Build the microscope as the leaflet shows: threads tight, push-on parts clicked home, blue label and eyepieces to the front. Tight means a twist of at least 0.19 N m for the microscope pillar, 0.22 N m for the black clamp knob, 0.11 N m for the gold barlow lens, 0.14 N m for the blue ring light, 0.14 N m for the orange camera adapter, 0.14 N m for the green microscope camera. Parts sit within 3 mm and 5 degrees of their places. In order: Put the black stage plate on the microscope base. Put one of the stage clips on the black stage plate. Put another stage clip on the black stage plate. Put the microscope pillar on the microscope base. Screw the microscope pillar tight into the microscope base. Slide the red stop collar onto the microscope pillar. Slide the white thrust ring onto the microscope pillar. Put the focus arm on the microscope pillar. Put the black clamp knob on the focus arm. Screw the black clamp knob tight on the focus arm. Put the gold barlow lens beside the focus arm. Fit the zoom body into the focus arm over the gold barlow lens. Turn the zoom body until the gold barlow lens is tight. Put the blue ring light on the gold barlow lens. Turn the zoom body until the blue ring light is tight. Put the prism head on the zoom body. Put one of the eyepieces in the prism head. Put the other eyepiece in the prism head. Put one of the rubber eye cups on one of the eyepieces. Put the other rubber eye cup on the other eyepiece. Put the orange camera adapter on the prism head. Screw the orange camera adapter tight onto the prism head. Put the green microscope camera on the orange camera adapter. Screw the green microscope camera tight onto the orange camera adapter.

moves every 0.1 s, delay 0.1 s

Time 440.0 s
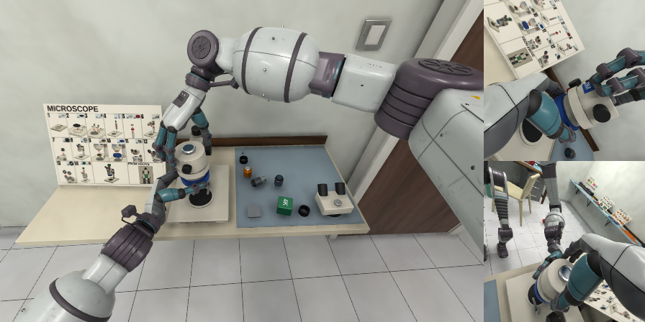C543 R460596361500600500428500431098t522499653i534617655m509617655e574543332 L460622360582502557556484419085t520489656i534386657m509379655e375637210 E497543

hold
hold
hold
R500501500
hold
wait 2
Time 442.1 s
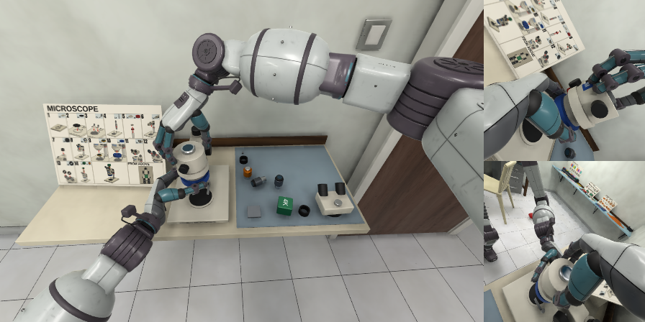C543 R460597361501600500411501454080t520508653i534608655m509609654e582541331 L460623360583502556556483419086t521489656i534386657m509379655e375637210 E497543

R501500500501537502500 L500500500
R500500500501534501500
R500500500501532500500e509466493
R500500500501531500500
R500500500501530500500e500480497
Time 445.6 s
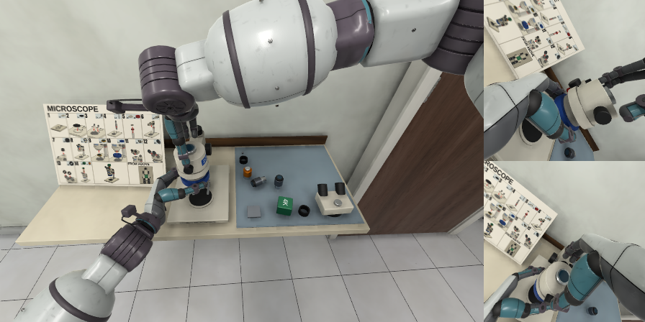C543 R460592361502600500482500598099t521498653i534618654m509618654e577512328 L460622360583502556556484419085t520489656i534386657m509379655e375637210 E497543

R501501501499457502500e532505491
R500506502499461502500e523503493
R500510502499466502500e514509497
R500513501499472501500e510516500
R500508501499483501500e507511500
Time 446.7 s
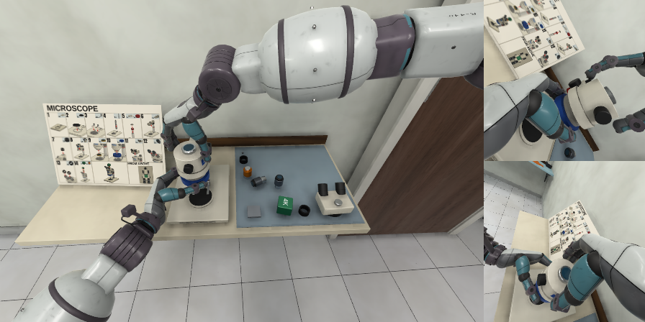C543 R460596361500600500411500546099t521498653i533617655m509618654e593517325 L460622360583502556556484419086t520489656i534386657m509379655e375637210 E497543

Rt500505500i500495500m500495500
Rt500505500i500495500m500495500
Rt500505500i500495500m500495500
Rt500501500i500495500m500495500
Rt500499500i500495500m500495500
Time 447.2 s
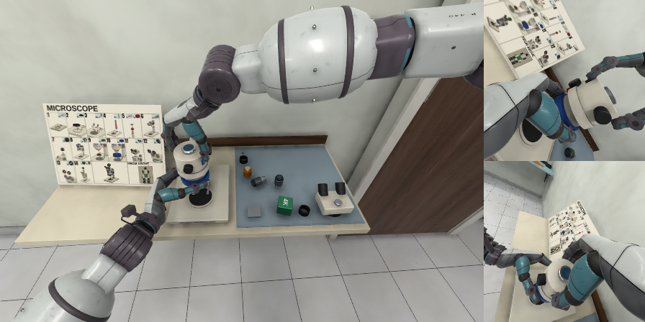C543 R460596361500600500411500546085t521505653i533610654m509610654e593517325 L460622360582502556556484419086t520489656i534386657m509379655e375637210 E497543

Rt500502500i500499500m500499500
Rt500511500i500497500m500497499
Rt501519500i500494500m500494499
R500500500500501500500t501521500i500491500m500492499
R500499501500507500500
R500500501500515500500t501521499i499489500m500490499e497499501
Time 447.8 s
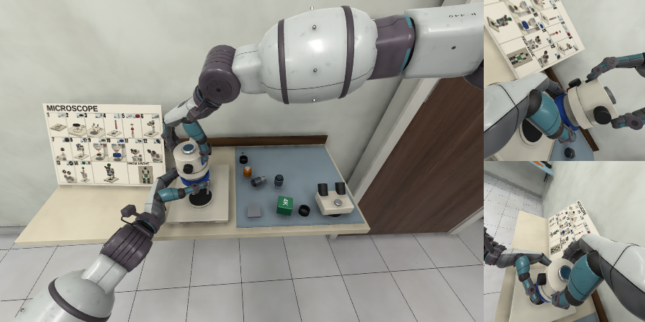C543 R460596361500600500412500547080t521507653i534608654m509608654e593517325 L460622360582502557556484419085t520489656i534386657m509379655e374637210 E497543

R500500500501525500500
R500500500501532500500
R500500499501537500500
R500500500501542500500
R499500500501545500500e462493509
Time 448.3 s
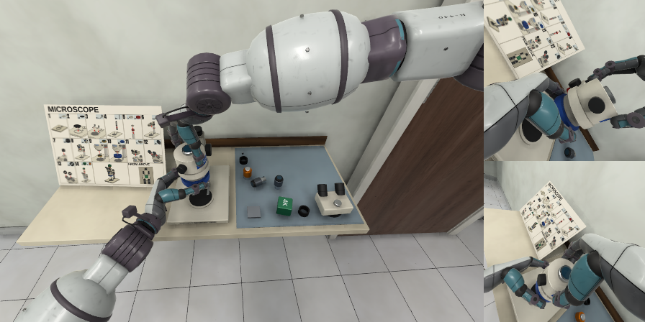C543 R460597361500600499443500582080t520507653i534607654m509608654e588517327 L460623360583502556556483419086t520489656i534386657m509379655e375638210 E497543

R499499499501548499500t504520499
R499499498501550499500e448493509
R499499498501550499500
R500499498500543498500
R500499498500526498500t506520500m499489499e470500503
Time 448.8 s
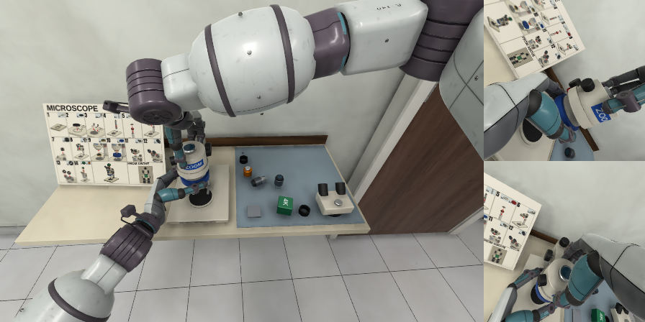C543 R460596361498600500528501596079t519508653i535608655m509608654e566515331 L460622359583502556556483419086t520489656i534386657m509379655e374637210 E497543

hold
R501499498t509519500i496488500
hold
hold
Rt509519500 L501499499500493500500
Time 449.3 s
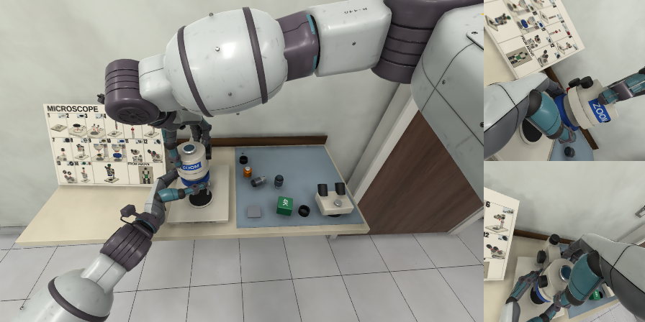C543 R460597361499600500548500588079t518508653i535608655m509608654e559516332 L460622360583502555555483418086t520489656i534386657m509379655e373636210 E497543

L502499498500488500500
L504500497500486500500
L504500498500485500500
Rt509519499 L503500499500486500500
L502500498500487500500e549522487
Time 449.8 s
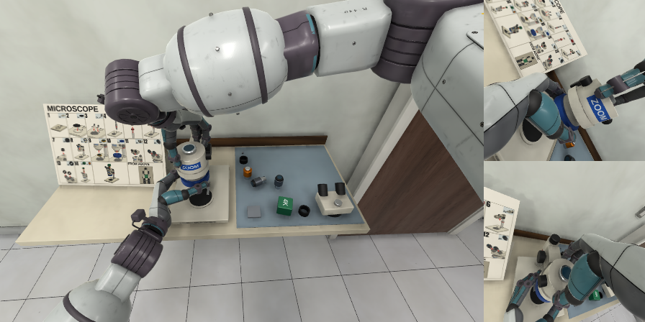C543 R460597361499600500547500588079t521508653i535608655m508608655e559515332 L460622360573502568567483428086t520489656i534385657m509379655e391647204 E497543

L501500497500491500500
L501500499500495500500
Rt504519499i496487499
hold
hold
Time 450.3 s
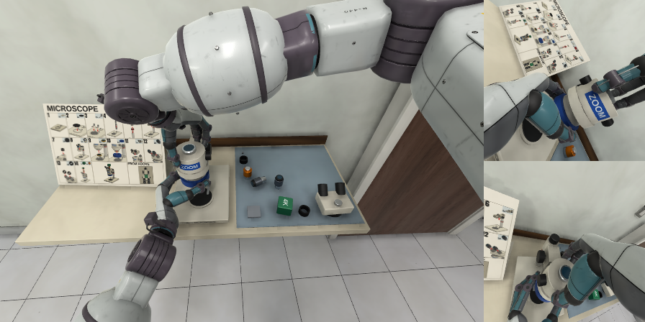C543 R460597361500600500548500588079t523508653i534608655m508608655e559515332 L461622359565502576575484436085t520488656i534386657m509379655e404653201 E497543

R500499499500504500500 L499500500500501500500
R500499499500506500500t503520500m501490499 L498500500500503500500
R499499499500506499500 L498500500500502499500
L499500500500501499500
L500500500500500500500
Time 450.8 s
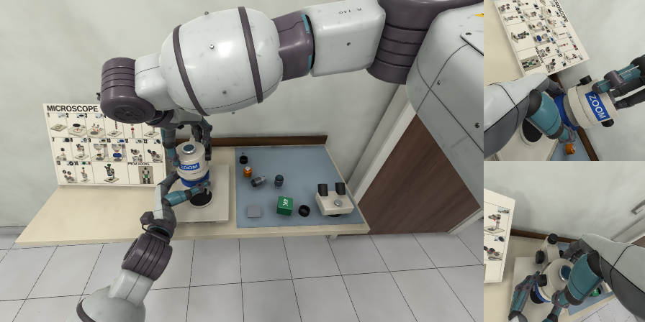C543 R460597361500600500553500585079t522508654i534608654m508608655e558516332 L460622359568501573572483433085t520488656i534386657m509379655e400651202 E497543

hold
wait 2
Rt502510500i498494500m501495499
Rt500499500i500499500m500499500
Ri500501500m500501500
hold
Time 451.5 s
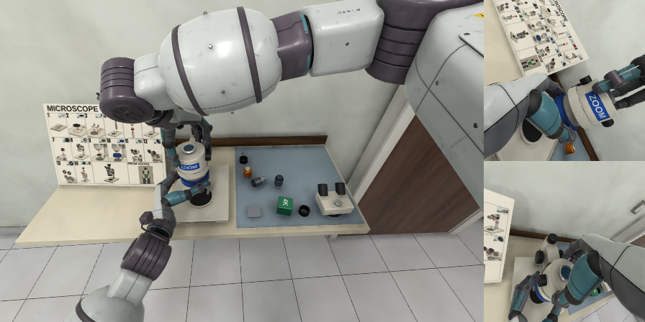C543 R460597361500600500553500585081t522507654i534609654m508608655e557516332 L460622359569502573572483432085t520489656i534386657m509379655e399651202 E497543

Rt500499500i499500500m500501500
Ri500501500m500501500
Rt500495500i500505500m500505500
Rt500492500i500509500m500509500
Rt500489500i499511500m501511500
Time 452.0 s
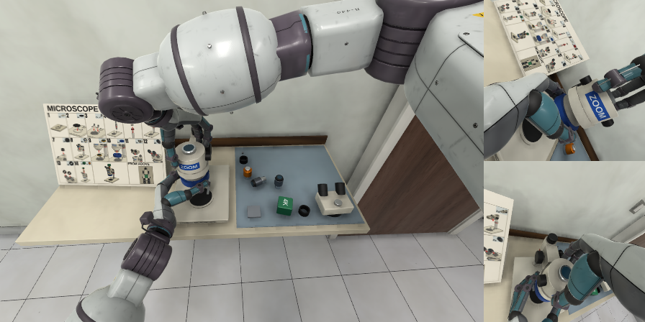C543 R460597361500600500554500584090t522503654i534614654m508613655e557516332 L460622359568502573572483433085t520488656i534386657m509379655e399651202 E497543

Rt500489499i499510500m501511500
Ri500505500
Ri500503500
Ri500501500
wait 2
R500499500
R500491500
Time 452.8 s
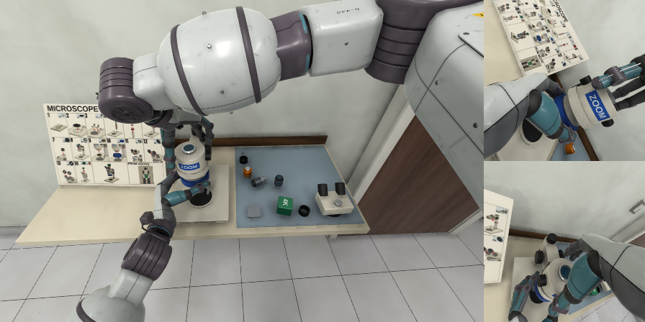C543 R460597361500600500554500584115t522490653i534626654m509626655e557516332 L460622360568502573572483433085t520488656i534386657m509379655e399651202 E497543

R501477500
R510474499500502501500
R526483498500506501500e521483494
R540498498500509500500e526476491
R548510498500511500500e531485492
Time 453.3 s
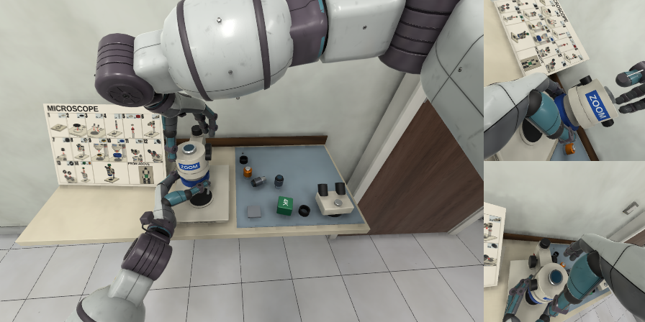C543 R465588360500600500557500582115t522490653i534626654m509626655e562510330 L460622360568501573572483433085t520489656i534386657m509379655e399651202 E497543

R551517498500512500500e534502495
R553520498499512499500e537511496
R553520498499512499500e536509494
R552520497500512499500e538508492
R552520497500512499500e539511491
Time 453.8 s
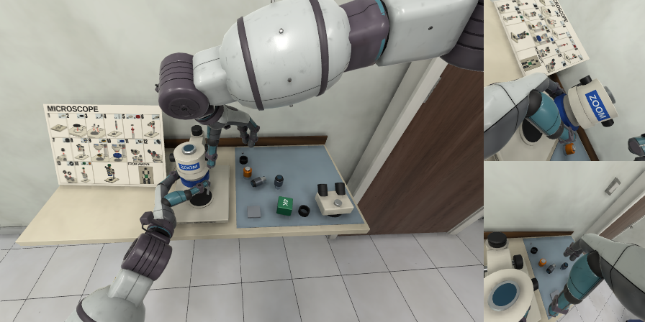C543 R492596359499600500573500568115t522490653i534626654m509626655e581510327 L460622359568502573572483433085t520489656i534386657m509379655e399651202 E497543

R552519498499512500500e537513490
R552519498499512499500e536511489
R552520497500511499500e536512487
R552520497500511499500e536511485
R553520497500512500500e536513483
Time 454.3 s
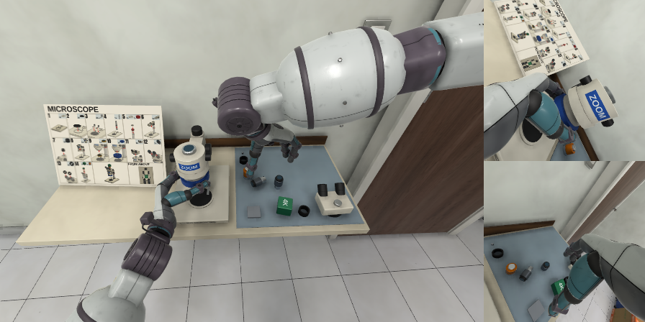C543 R521607358500600500586500550115t522490653i534626654m509626655e602516321 L460623360568502573572483433085t520489656i534386657m509379655e399651202 E497543

R552519497500512500500e537511481
R552519497500512499500e534512481
R552519497500512499500e532511480
R552519497500512500500e532512478 L500500500
R553518497500512500500e532511476
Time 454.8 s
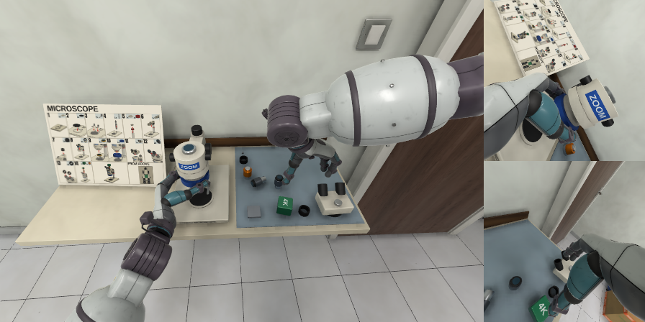C543 R549617356500600500595500530115t522490653i534626654m509626655e622522310 L460622359568502573572483433085t520489656i534386657m509379655e399651202 E497543

R553519497500512499500e530512477
R544523498500510499500e525519480
R530529499500506500500
R516526499500503500500m500501500
R506513500500502499500
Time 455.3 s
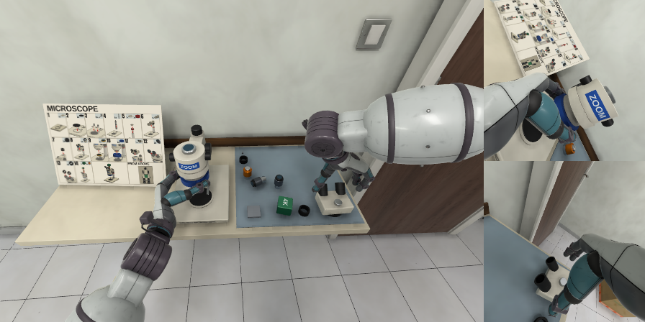C543 R573629354499600500599501512115t522490653i534626654m509626655e636531299 L460622359568502573572483433085t520488656i534386657m509379655e399651202 E497543

R501503500
hold
hold
R500507498
R499514497
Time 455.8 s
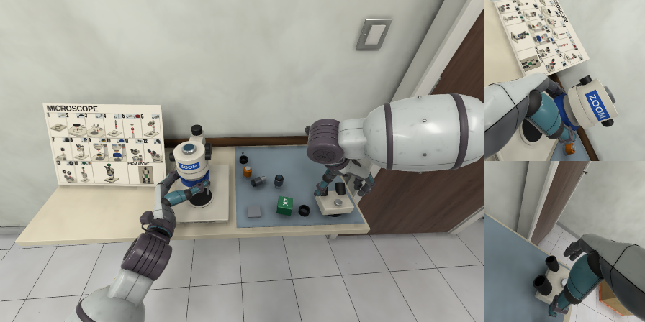C543 R575633354500600500600500510116t522490653i534626654m509626655e636533299 L460622359568502573572483433085t520488656i534386657m509379655e399651202 E497543

R499517497
R500517498
R500516499e497506503
R500515500e496503504
R500511500e497503503
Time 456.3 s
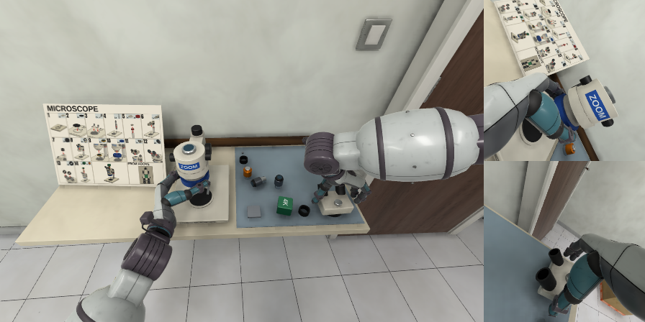C543 R575642353500600500600500510116t522490653i534626654m509626655e635537300 L460622360568502573572483433085t520488656i534386657m509379655e399651202 E497543

R500507500
R500503501
R500502500
hold
hold
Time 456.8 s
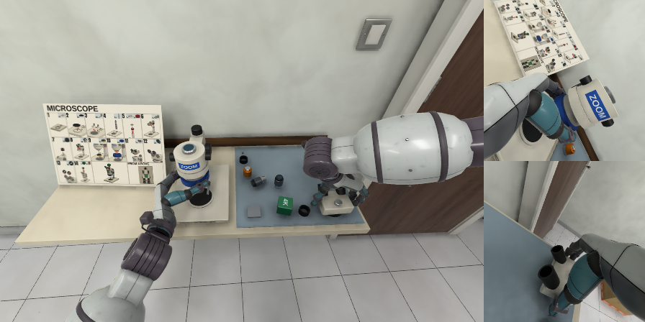C543 R575645353500600500600500510116t522490653i534626654m509626655e634538301 L460622359568502573572483433085t520489656i534386657m509379655e399651202 E497543

hold
Rt500506500i500496500m500497499
Rt500507500i500494500m500496499
Rt499507500i500495500m500495500
Rt499506500i500495500m500494500
Rt500507500i500495500m500494500
Rt500502500i500495500m500495500
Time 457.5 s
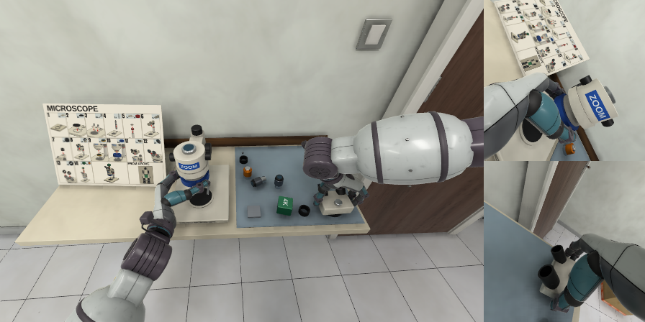C543 R575645353500600500600500510099t521499653i533618655m509619654e634538301 L460622359568502573572483433085t520489656i534386657m509379655e399651202 E497543

Ri500499500m500494500
Rt500509501i500497500m500497500
Rt501524501i500491501m500492500
R500500500t501537499i499484501m500486499
Rt502540498i499482501m500483499
Rm499482499
R501499500t502539497
hold
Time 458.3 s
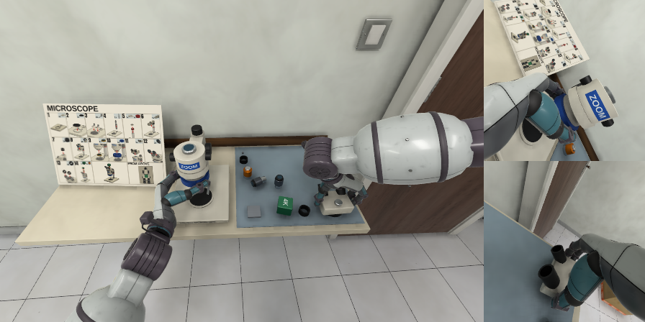C543 R575645353500600500600500510093t521501653i533615655m509616654e634538301 L460622359568502573572483433085t520489656i534386657m509379655e399651202 E497543

R500497500i499482501
R500493500
R500487500
R500480500
R500475500
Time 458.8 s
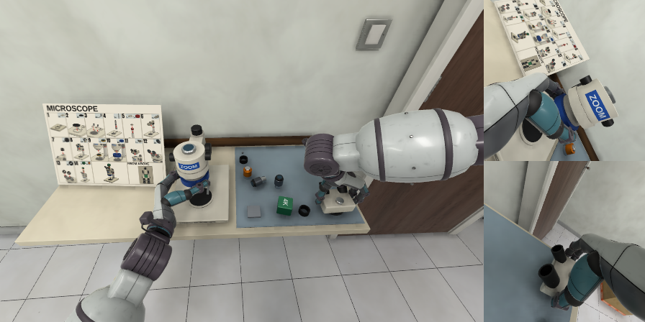C543 R575641353500600500600500510093t522502653i533616655m509616654e635537300 L460622359568502573572483433085t520489656i534386657m509379655e399651202 E497543

R500474500e504487495
R499480500e502490497
R499489500e499494500
hold
R500498500
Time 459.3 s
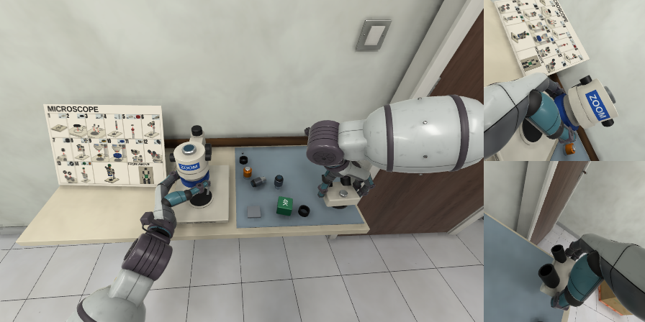C543 R575633353500600500600500510093t522502653i533616655m509616654e637533299 L460623360568502573572483433085t520489656i534386657m509379655e399651202 E497543

hold
hold
hold
R493487501500493500500
R487475501500485500500
R484470500500481500500
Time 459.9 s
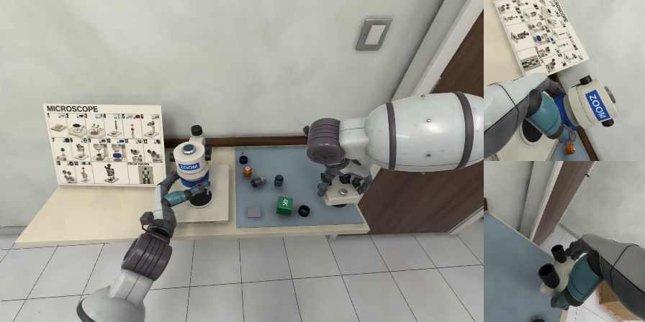C543 R573629353500600500599500517093t522502653i533616655m509616654e637532298 L460622359568502573572483433085t520489656i534386657m509379655e399651202 E497543

R484472500500481500500e503483494 Le500501500
R485472501500482500500e503483494
R485471501500482500500e505483492
R484471500500482500500
R484471500500482500500
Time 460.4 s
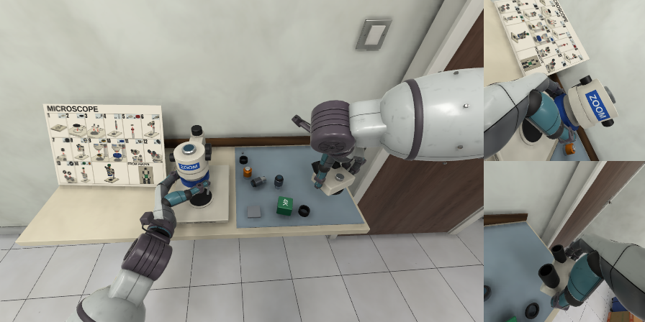C543 R564615354500600500586500550093t522502653i533616655m509616654e638523295 L460622359568502573572483433085t520489656i534386657m509379655e399651202 E497543

R484471501500481501500
R485471501500481501500e506487489
R485471501500482500500e506487490
R485470501500482500500t500537497i499480500m500481498e505488490
R484471501500482501500e506489489
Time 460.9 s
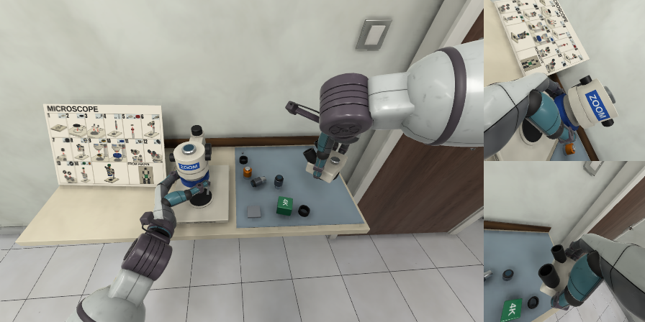C543 R556600354501600500564500577093t522502653i533616655m509616654e641517291 L460622359568502573572483433085t520489656i534386657m509379655e399651202 E497543

R484471501500482501500e506489489
R484472501500482501500e505491490
R483474501500482501500e505493491
R482475501500481501500e502493493
R481477501500481501500e502493494
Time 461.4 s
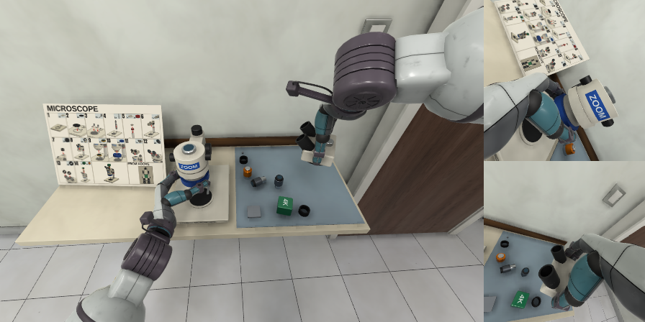C543 R547585355501600500534500594093t520502653i533616654m509616654e643511286 L460622359568502573572483433085t520489656i534386657m509379655e399651202 E497543

R480479501500482501500e501493496
R479482502501482501500t502538497i499481501e498496499
R477484502500482501500e498497501
R476485502500482501500e495495503
R475487502500481501500e495496504
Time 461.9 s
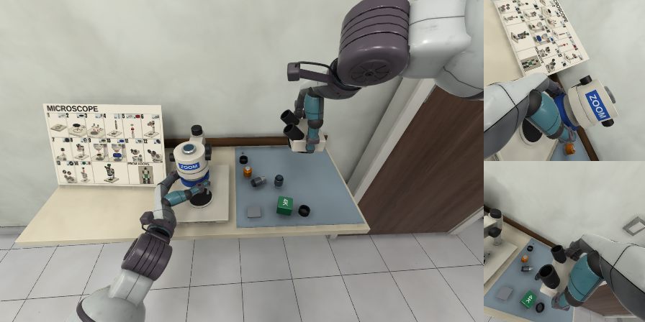C543 R535576356501600500500500600093t521502653i534616655m509616654e643508285 L460622359568502573572483433085t520489656i534386657m509379655e399651202 E497543

R474490502500481501500e494497506
R472493501500482501500e491497509
R471494502500482501500e490496510
R470496503500482501500t503538498
R469497502500482501500
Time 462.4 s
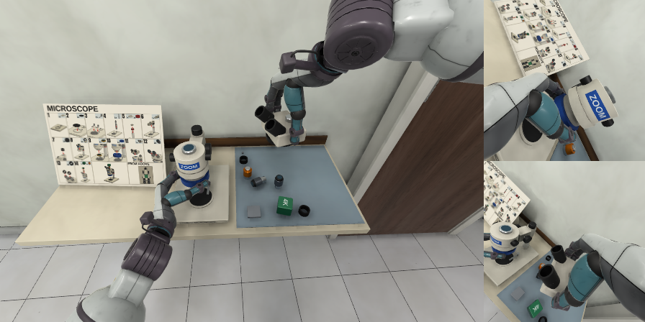C543 R521572357501600500465500594093t521502653i534616655m509616654e638506289 L460622359568502573572483433085t520489656i534386657m509379655e399651202 E497543

R469499502500482501500
R468500502500481501500e484500516
R468500503500481501500e483499516
R468500502500482501500e482501517
R468501502500482501500e482504518
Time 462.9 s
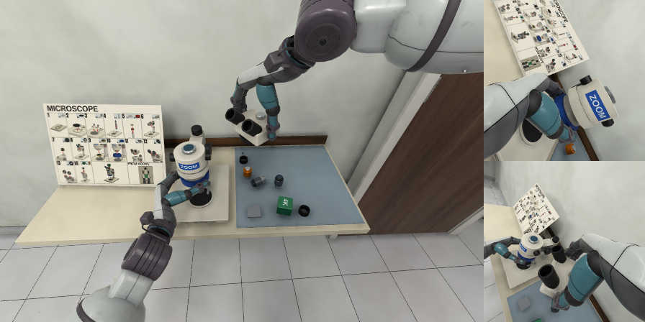C543 R504572358500600501435500576093t521502653i534616655m509616654e630505298 L460622359568502573572483433085t520489656i534386657m509379655e400651202 E497543

R469501503500482501500e481505518
R469502503500482501500e480505518
R469502502500482501500e478507519
R468501502500482501500e477510520
R469502502500481501500e476512520
